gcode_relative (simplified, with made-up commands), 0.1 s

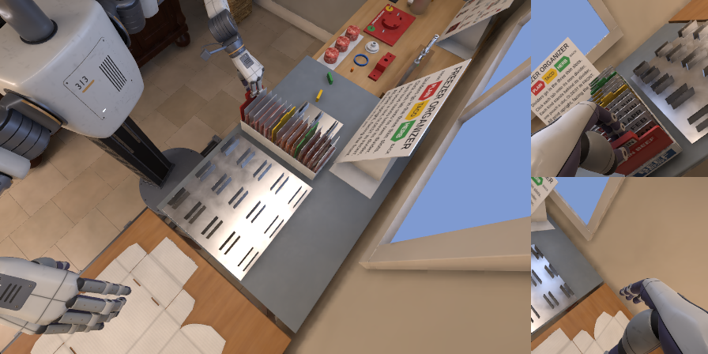R 450 -401 465, 0 0 -100, 100 0 0, 96, tips 15 -12 123, 21 106 124, 4 106 125, -13 107 122, -28 104 102. L 441 264 180, 7 -2 -100, -93 36 -7, 6, tips 15 -37 123, 23 -58 125, 6 -58 125, -10 -43 56, -22 -42 51. Base. Camera 707 -277 906, -12 33 -94, 93 37 1

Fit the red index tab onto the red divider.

T2 G91 G1 X0.0 Y0.0 Z0.0 A0.0 B0.0 C0.0 S0.0
